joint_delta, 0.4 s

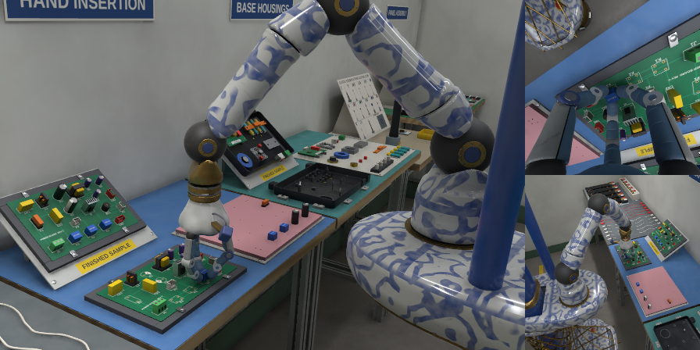R joints -38 41 9 103 -10 37 13, 389 329 21, 0 0 -100, 77 64 -1, 15, tips 0 -15 146, 12 8 146, -14 8 146. Torso joints 510. Base. Camera -248 958 510, 60 -74 -31, -77 -64 5

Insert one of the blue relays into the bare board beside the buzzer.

R499505499500499495501485t500503499i499498500m505497499 B500500500
